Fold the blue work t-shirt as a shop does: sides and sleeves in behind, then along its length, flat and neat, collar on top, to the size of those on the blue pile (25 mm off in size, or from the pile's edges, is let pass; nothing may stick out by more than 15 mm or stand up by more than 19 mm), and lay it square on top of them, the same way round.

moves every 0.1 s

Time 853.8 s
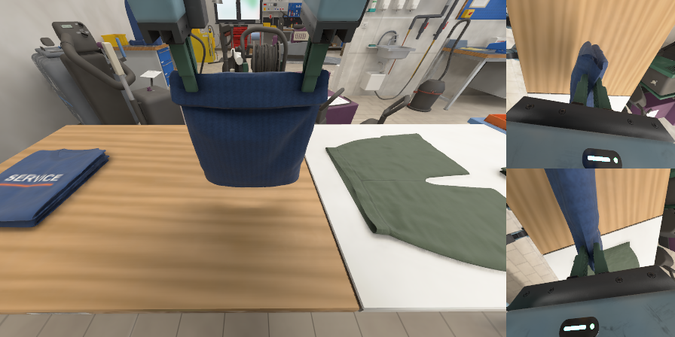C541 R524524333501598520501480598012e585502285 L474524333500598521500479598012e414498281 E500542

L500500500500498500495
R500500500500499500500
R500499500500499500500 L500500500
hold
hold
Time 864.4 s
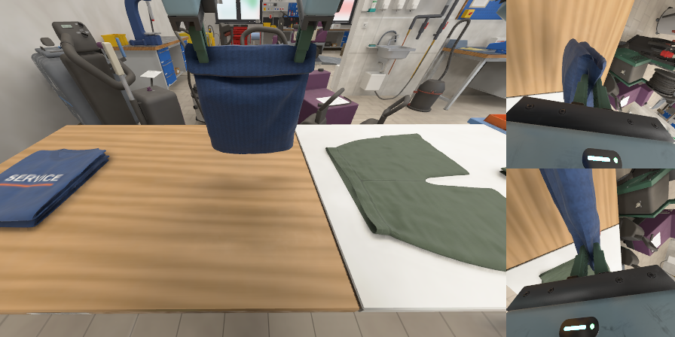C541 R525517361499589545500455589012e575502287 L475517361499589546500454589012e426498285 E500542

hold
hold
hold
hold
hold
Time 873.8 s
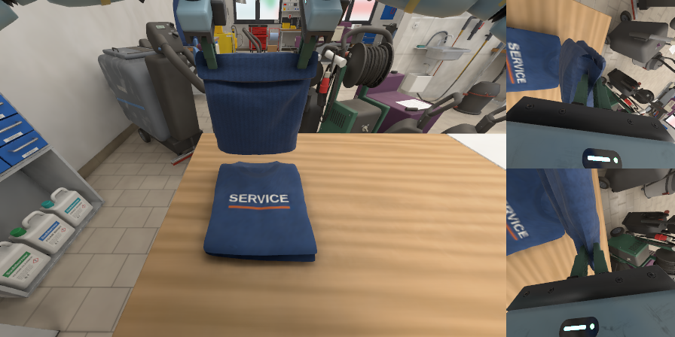C541 R528521366500587549500451587012e578505289 L478521366500587549501451587011e429501287 E500542

R504511503502500500500 L504511503
R504513500 L504513500
R503515497 L503515498
R502516496 L501516496
R501517495 L500516495
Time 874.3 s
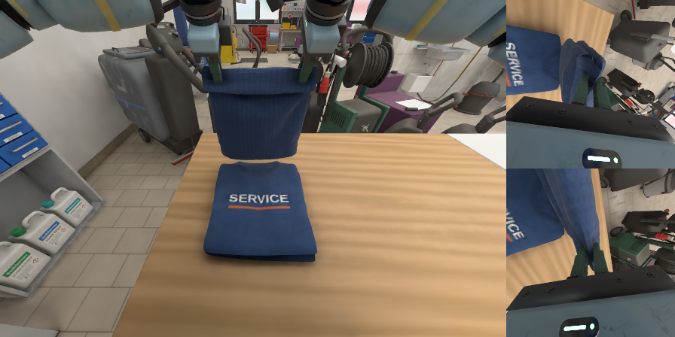C541 R530529366500586550501450586012e583509289 L480529366500587550500450587011e426504288 E500542

R501516493 L501516494
R501515492e510503499 L501516493
R500514491499500500500 L500515491499500500500
R499514489498500500500 L499514489498500500500
R499514487497500500500 L499513487498500500500
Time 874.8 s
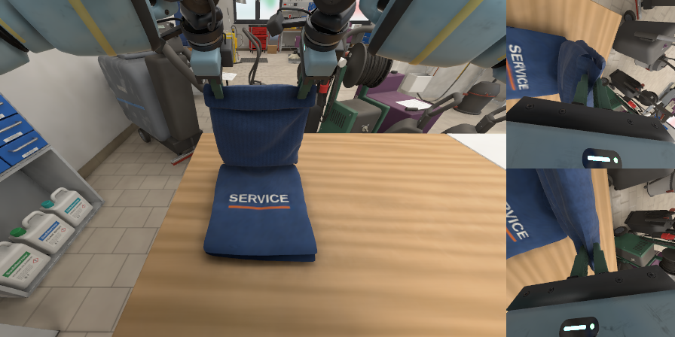C541 R530537362500587549501451587012e589512289 L480537362500587549500451587011e421506288 E500542

R500514486497499500500 L500513486498500500500
R500514486497499500500 L500513486497500500500
R500514485497500499500 L500514485496500500500
R500513484496500499500 L500514484496499500500
R500513484496500500500 L500513484496499500500
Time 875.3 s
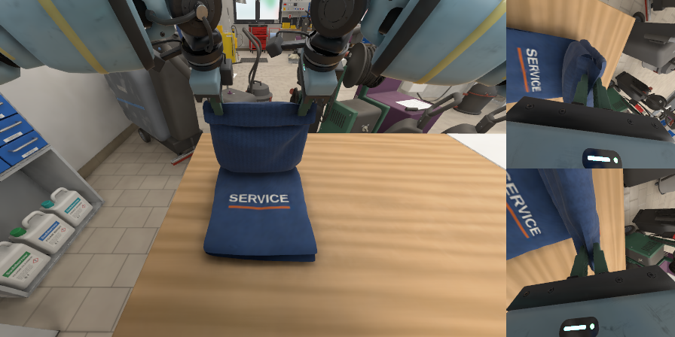C541 R530545354501590543500457590012e593515289 L480545354500590543500457590011e416508288 E500542

R500513485496500500500 L500512485496500500500
R500513485496500500500 L500512485496500500500
R500512486496500500500e505500498 L500512486496500500500
R500512487496500500500e504501499 L500512487496500500500
R500512487495499500500 L500512488495500500500
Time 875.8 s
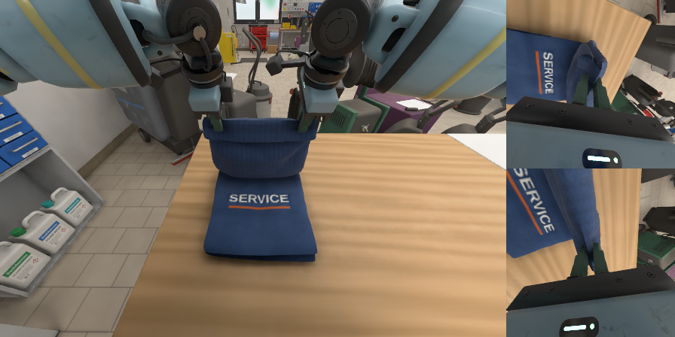C541 R530552346500593537501463593012e596517288 L480552346500593537500463593011e413510288 E500542

R500513487494499500500 L500512488495500500500
R500512488495500500500 L500512488494500500500
R500510489495500500500 L500511488494500500500
R500510489494500500500 L500510489494500500500
R500510489494500500500 L500509489494500500500e499501500
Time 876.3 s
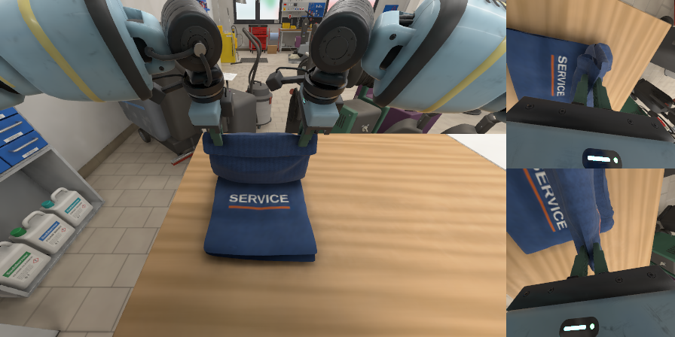C541 R530558339500596527501473596012e598520289 L480558340500596527501473596011e412513289 E500542

R500509490494500500500 L500509490494500500500
R500508490494499500500 L500508490495500500500
R500508491494499500500 L500508491495500500500
R500507492495500500500 L500507492495500500500
R500506493495500500500 L500507493495500500500
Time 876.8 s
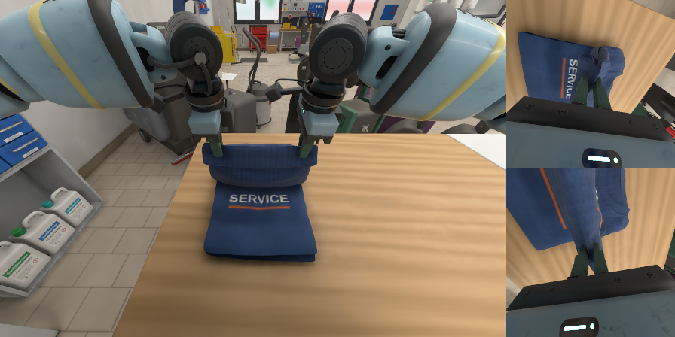C541 R530562334500598518501482598011e598522289 L480562335500598517501483598011e412514289 E500542

R500506493496500500500 L500506494496500500500
R500504496497500500500 L500503496
hold
hold
hold
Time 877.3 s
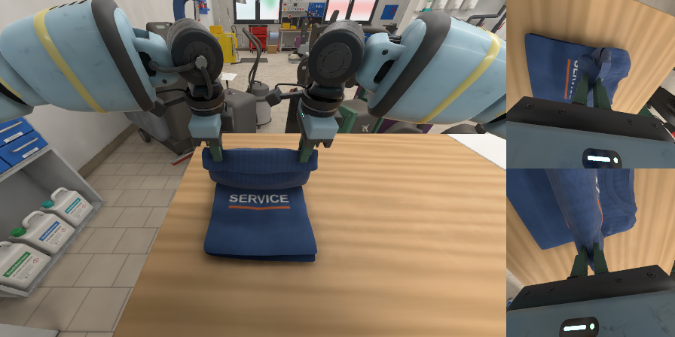C541 R530564333500599514501486599011e598523289 L480564333500599514501486599011e411515289 E500542

hold
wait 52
R500502497 L500503498498499500500
R500504495498500500500 L500505495497499500500
R500506493496500500500 L500506493496500500500
R500506492495500500500 L499507492495500500500
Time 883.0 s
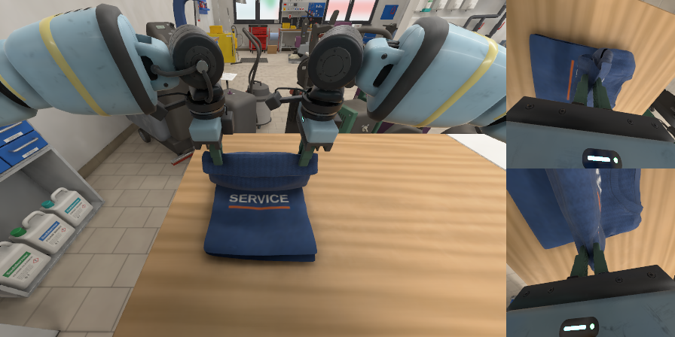C541 R530566330500599510501490599011e598524289 L480566331500600510500490600011e411516290 E500542

R500507492495499500500 L499508492495500500500
R500508491494499500500e500501500 L500508491495500500500
R500510490494500500500 L500509490494500500500
R500509490494500500500 L500509489493500500500
R500510490493500500500 L500509490493500500500
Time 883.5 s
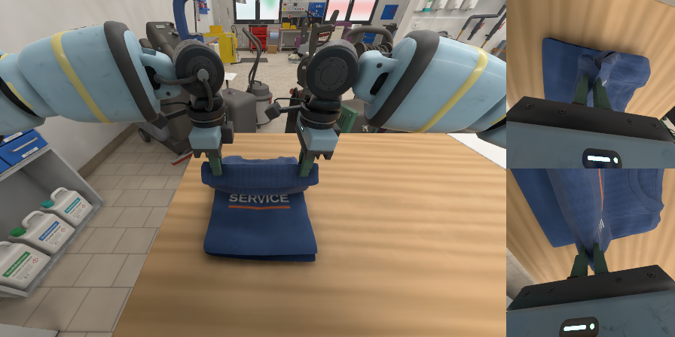C541 R530570325500600500500500600011e599525290 L480570325500600499500501600011e411519291 E500542

R500511489492500500500 L500510490492500500500
R500511489492500500500 L500511489492500500500
R500510489492500500500 L500511489492500500500e501505502
R500511490491500500500 L500511489492500500500e502504502
R500511490491500500500 L501511490492500500500
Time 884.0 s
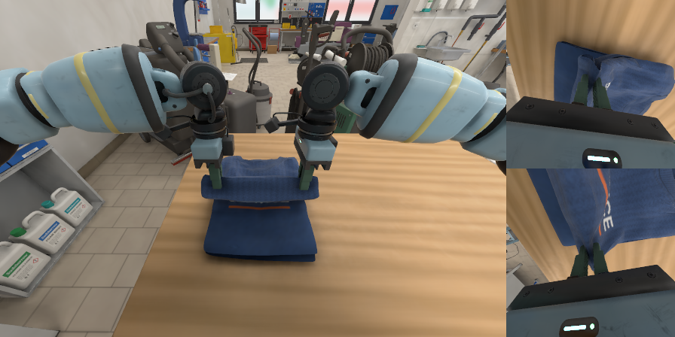C541 R530576320500599485500515599011e598529291 L480576320500599485500515599011e411522292 E500542

R500512490492500500500 L500512490492500500500
R500510490492500500500 L500511490492500500500
R500510490491500500500 L500510491492500500500
R500510491491500500500 L500510491492500500500
R500510492492500500500 L500510492492500500500
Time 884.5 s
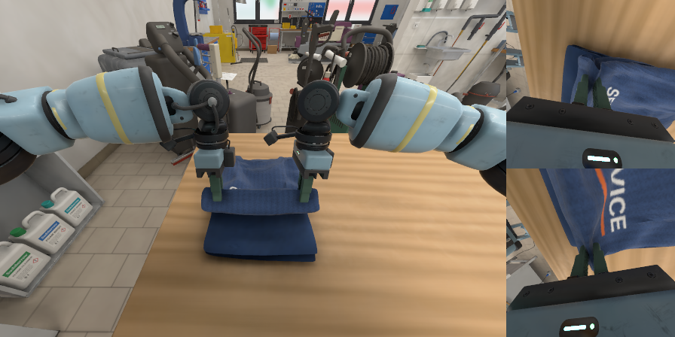C541 R530582314500596470501530596011e597534292 L480582315500596470500530596011e412527293 E500542

R499509492493500500500 L500510492492500500500
R500509493493500500500 L500508493492500500500
R500508494493500500500 L499507494493500500500
R500507495494500500500 L500507494494500500500
R500506495495500500500 L500506495496500500500
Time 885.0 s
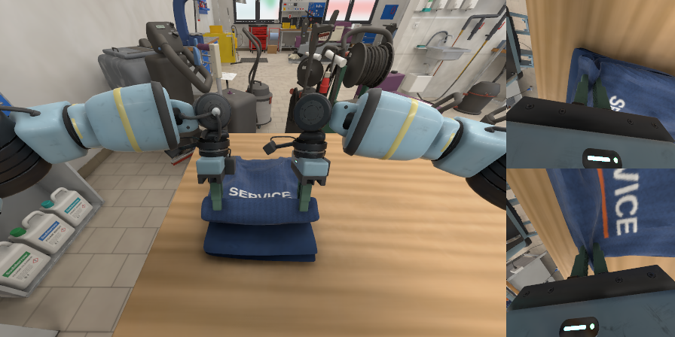C541 R530586311500591460501540591011e596538293 L480586311500591459500541591011e413532294 E500542

L500504497497500500500
L500501499
hold
hold
hold
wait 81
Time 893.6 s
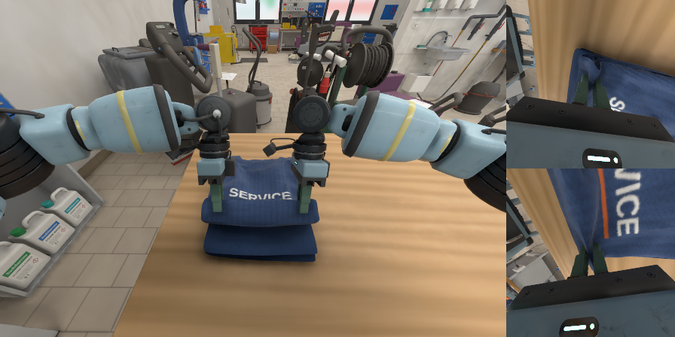C541 R530587311500591458501542591011e596539293 L480587311500590457500543590010e414533295 E500542

R500502499501499500500 L500502499502501501500
R500504497503499500500 L500504498505501501500
R500506496504500500500 L500505497506500500500
R500506496505500500500e506496497 L500506496506500499500
R500507496507500500500 L500507497507500500500
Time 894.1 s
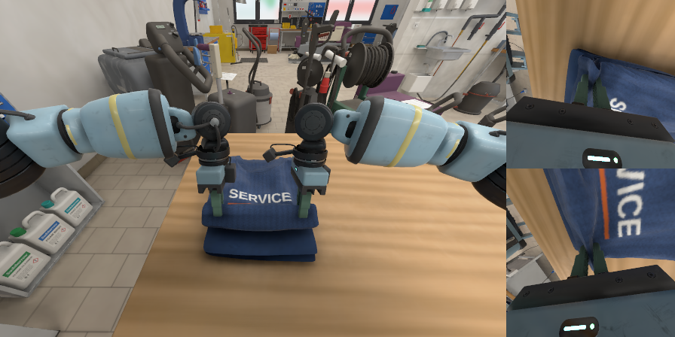C541 R530590309500594466500534594011e598539292 L480590309500594466501534594011e411532294 E500542

R500507497508500500500 L500507497508500500500
R500507497508500500500 L500507497509500500500
R500507498509500500500 L500507498509500500500
R500507498510500500500 L500507498509500500500
R500507498510500500500 L500507498510500500500
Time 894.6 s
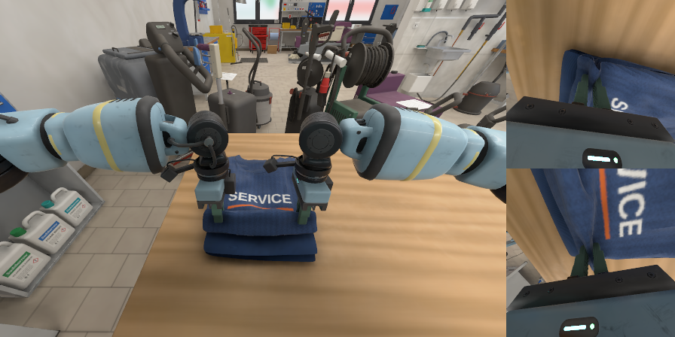C541 R530594308500598482500518598011e602538290 L480594308499598483501517598010e408531292 E500542

R500506499509500500500 L500506499510500500500
R500505499509500500500 L500506499509500500500e495493497
R500505499508500500500 L500505500508500500500
R500504499507500500500 L500504500507500500500
R500503500
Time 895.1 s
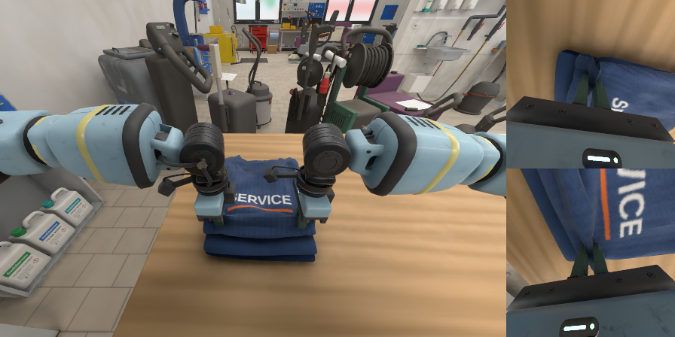C541 R530596307500600497500503600011e605538289 L480597308500600498501502600010e406529291 E500542

hold
hold
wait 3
R500501500 L500501500
R500502500 L500502500
R500502500 L500503500
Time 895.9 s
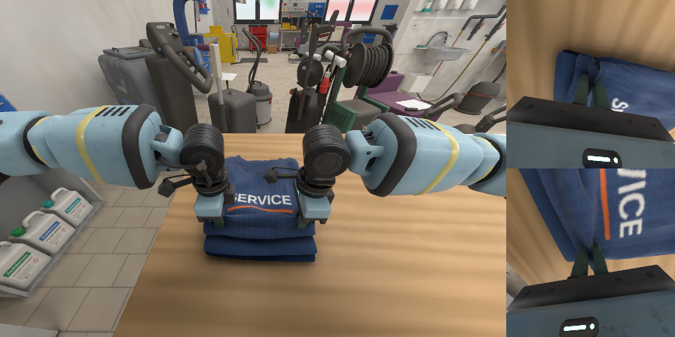C541 R530597308500600497500503600011e605539289 L480597308500600497501503600010e406529291 E500542

R500502500 L500504500
hold
R500502500 L500502500
L500502500
R500502500
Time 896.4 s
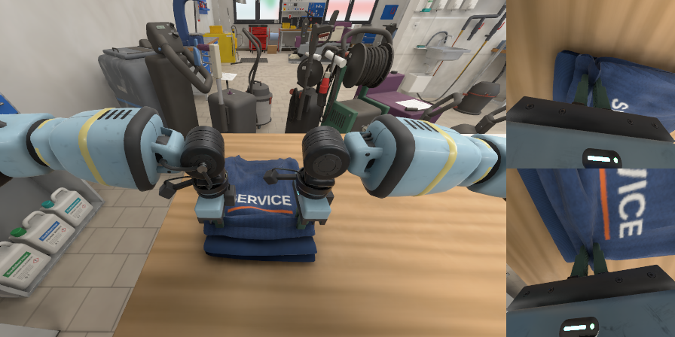C541 R530597307500600497500503600011e605539289 L480598308500600497501503600010e406530291 E500542

L500502500
R501502500 L500502500
R501502500 L499502500
R500502500 L499502500
hold
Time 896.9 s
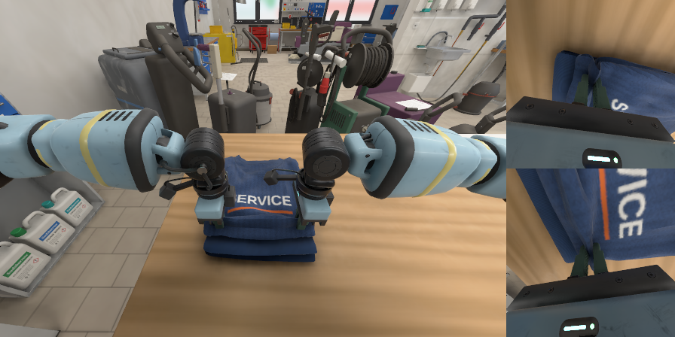C541 R530598307500600497500503600011e605539289 L480599308500600498501502600010e406530292 E500542

L500501500
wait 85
L500501500
R500502500 L500502500
R500503500 L500503500
hold
L500502500
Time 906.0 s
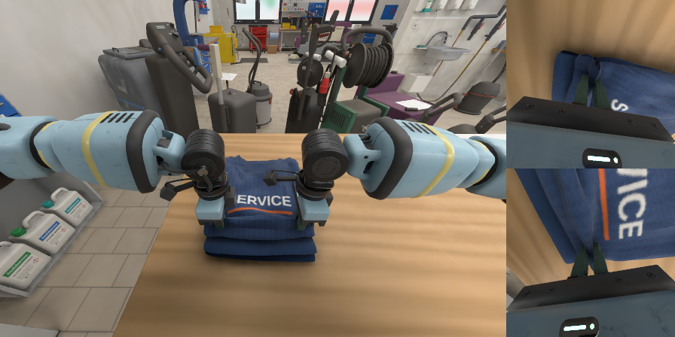C541 R530599307500600497500503600011e605540289 L480599308500600497501503600010e406531292 E500542

R501502500 L500502500
hold
R500502500 L500502500
R500502500 L499503500
R500503500
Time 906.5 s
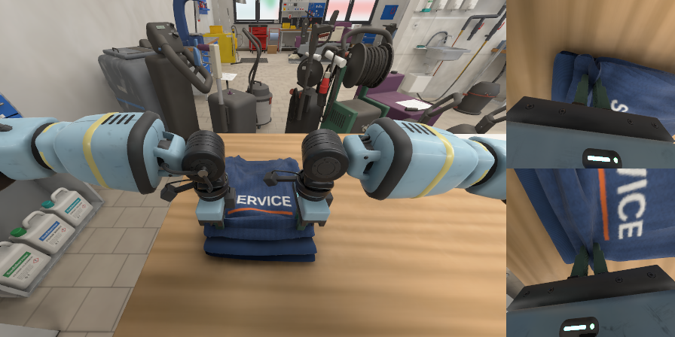C541 R530599308500600497500503600011e605540289 L480600308500600498501502600010e406531292 E500542

hold
L500502500
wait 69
R501503500 L500503500
hold
hold
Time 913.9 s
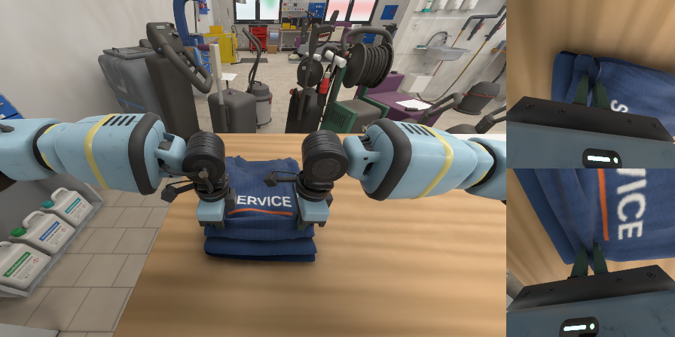C541 R530599308499600497500503600011e605540289 L480601308500600498501502600010e406531292 E500542

hold
L499503500
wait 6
R500503495500500499540 L500502496500500501540
R500502488500500499540 L500502488500500500540
R500502484500500500540 L499501484500500500540
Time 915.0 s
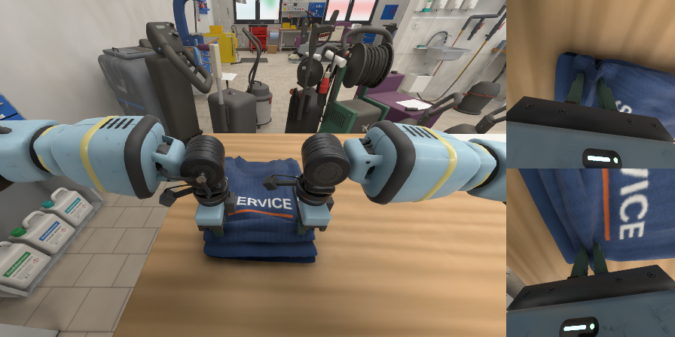C541 R530599304500600497500503600011e605540288 L480601304500600498501502600032e406531291 E500542

R500501485500500500540 L499501485500500500538
R501502489500500499540 L500501490
R501502494500500499540
R500501498500500500531
R500501500
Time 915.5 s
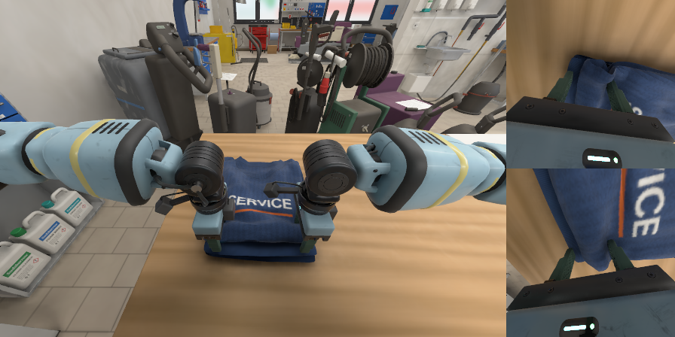C541 R530600301500600498501502600064e606540288 L480601301500600498501502600063e405531291 E500542

hold
hold
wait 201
R500497500 L500495500
R500493500 L500490500
R500489500 L500487500
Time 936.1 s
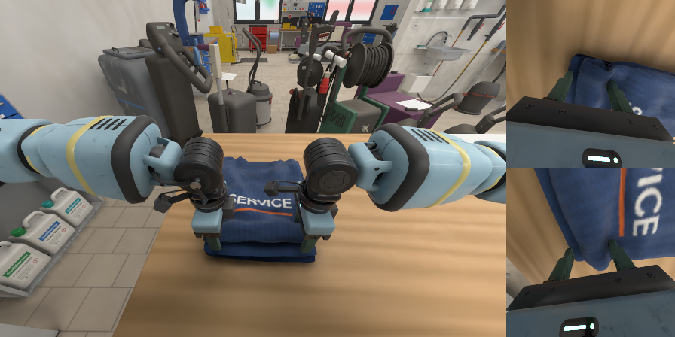C541 R530598301500600497501503600064e606540288 L480599301500600498501502600063e405530291 E500542

R500487501501500500500 L500486500501500500500
R500486502 L500485502
R500486503501500500500 L500486503501500500500
R500488505 L500488504
R500491505501500500500 L500490505501500500500
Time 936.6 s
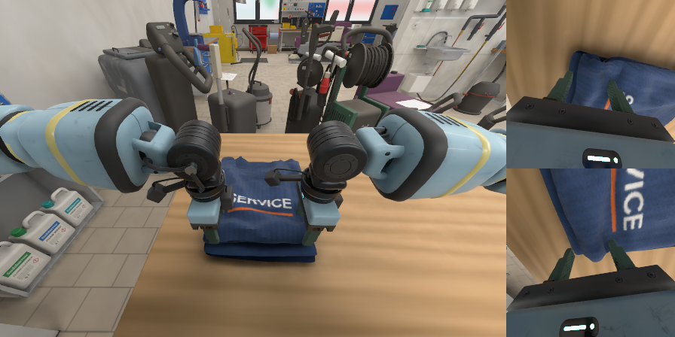C541 R530591302500600499501501600064e606536288 L480591302500600499501501600063e404527290 E500542

R500495503
R500498501 L500498501
L500500500
hold
R500500500500499500492 L500501500500500500492
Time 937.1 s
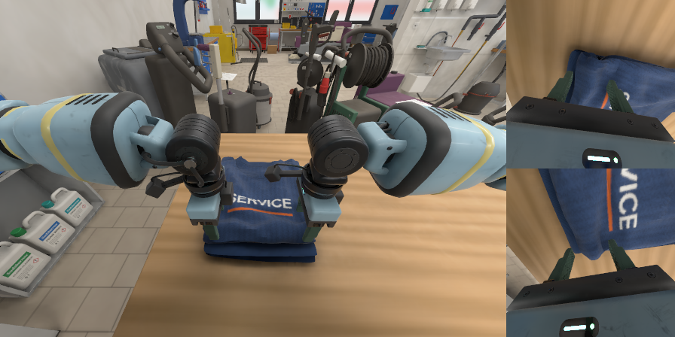C541 R530590303500600500501500600064e606536288 L480590303500600500501500600063e404526290 E500542

R500501503501499500500 L500501503501500500500
R500502506502500500492 L500502506501499500492
R500504507501500500492 L500504507501499500492
R500505506501500500492 L500505506501500500492
R500506503501500500494 L501506504501500500495
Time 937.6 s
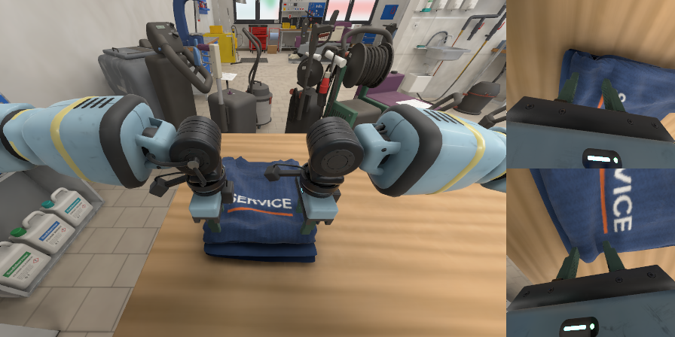C541 R530592306500600502500498600042e606536288 L480592306500600502500498600042e405527290 E500542

R500508501 L501507501501500500500
R500510500 L500509500
R500511500 L499511500
R500512500 L499512500
R500512500501500500500 L500512500
